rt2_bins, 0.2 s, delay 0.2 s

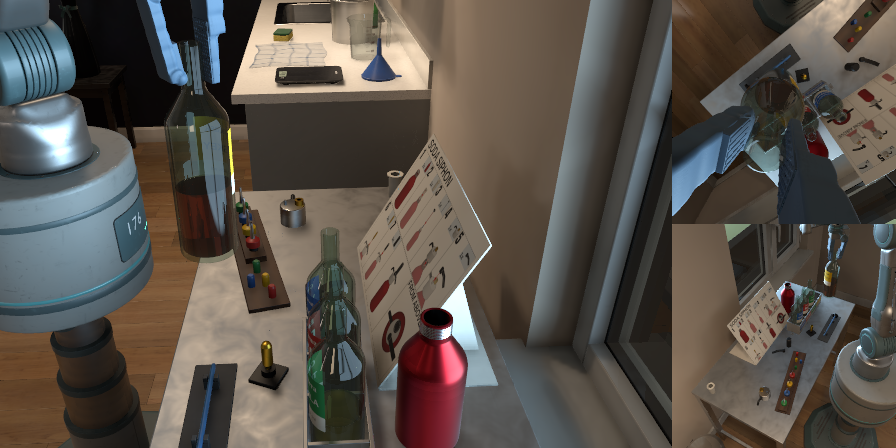R 410 -314 522, -1 1 -100, 75 66 0, 27. Base. Camera 581 -978 707, -4 87 -50, 100 3 -1

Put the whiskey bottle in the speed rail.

0 137 109 128 130 127 169 255 128 128 128
